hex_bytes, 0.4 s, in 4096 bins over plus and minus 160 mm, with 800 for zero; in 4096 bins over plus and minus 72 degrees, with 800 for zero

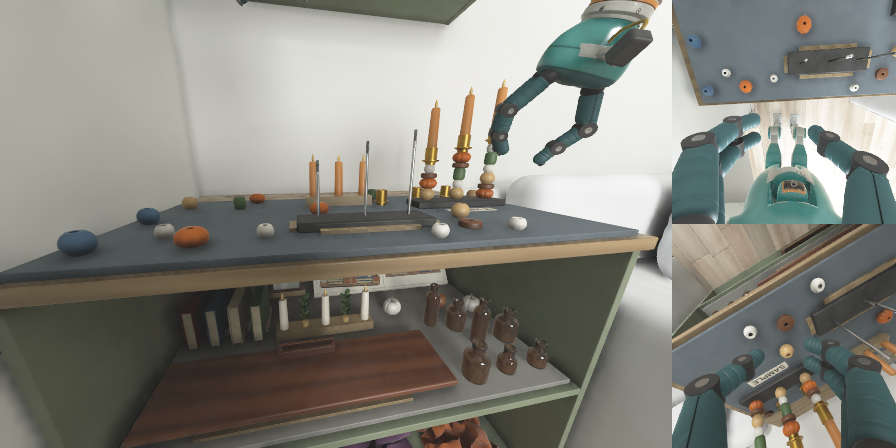R 287 -19 362, -21 92 33, -94 -29 20, 42, tips 0 -30 146, 12 29 147, -12 29 147. L -74 -192 310, 0 100 0, 100 0 7, 52, tips 0 35 146, 12 -34 147, -12 -34 147. Base. Head -4 16. Camera 131, 0 27 96, 100 0 0

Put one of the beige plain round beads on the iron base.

68587E99386F7F7806A9880080080080080080080080080080080080080080080096C800800800800800800800800800800800800800800
